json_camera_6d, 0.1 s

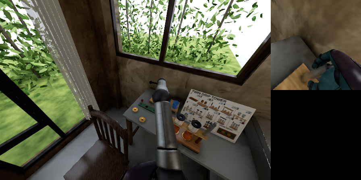R 255 18 1047, 0 79 62, 24 -60 76, 33, tips 15 23 124, 23 70 125, 7 70 125, -10 40 66, -21 39 60. Base. Camera 1529, 0 -79 -62
{"arm": {"position": [0.255, 0.018, 1.047], "rotation": [-0.971, -0.147, 0.186, 0.237, -0.601, 0.763], "gripper": 0.033, "thumb": [0.015, 0.023, 0.124], "index": [0.023, 0.070, 0.125], "middle": [0.007, 0.070, 0.125], "ring": [-0.010, 0.040, 0.066], "little": [-0.021, 0.039, 0.060]}, "base": [0.000, 0.000, 0.000]}

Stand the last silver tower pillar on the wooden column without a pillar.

{"arm": {"position": [0.255, 0.018, 1.047], "rotation": [-0.972, -0.147, 0.186, 0.237, -0.602, 0.763], "gripper": 0.024, "thumb": [0.015, 0.027, 0.124], "index": [0.023, 0.065, 0.125], "middle": [0.007, 0.064, 0.125], "ring": [-0.010, 0.040, 0.066], "little": [-0.021, 0.039, 0.060]}, "base": [0.000, 0.000, 0.000]}
